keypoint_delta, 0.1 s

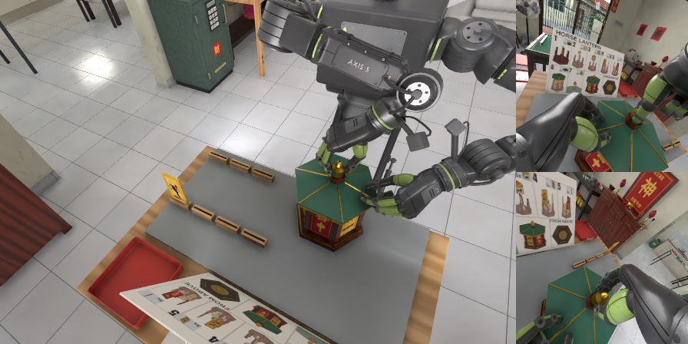R 139 505 421, -4 100 -1, -100 -4 9, 18, tips 12 30 124, 24 63 124, 6 64 125, -10 43 55, -22 42 50. L 201 546 384, -73 52 44, 51 -1 86, 8, tips 15 -30 124, 16 -63 125, 6 -44 74, -10 -40 66, -22 -39 60. Base. Camera 732, -6 76 64, 100 8 0

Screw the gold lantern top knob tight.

R499499500485499501516500504t506525491i498490497m499487495r500500500l501500500 L500500500503500505498500497t500500501i500500500m500500499r500500500l501500500 B500500500
